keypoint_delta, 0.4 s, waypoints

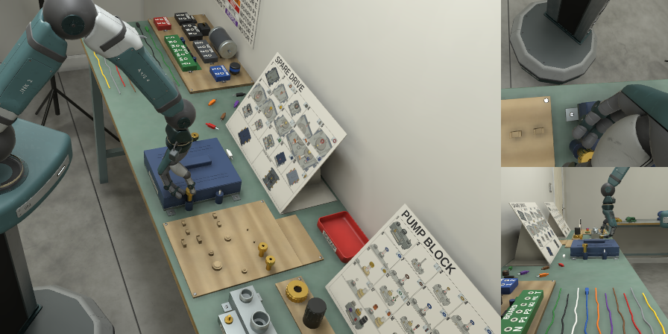R -45 1026 1016, 55 80 -24, -73 60 32, 28, tips 15 25 124, 24 68 125, 6 68 125. Base. Camera 1109, 8 67 74, 99 -12 0

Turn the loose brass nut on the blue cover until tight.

R514503465511503590512497553t500500500i500500500m500500500 B500500500
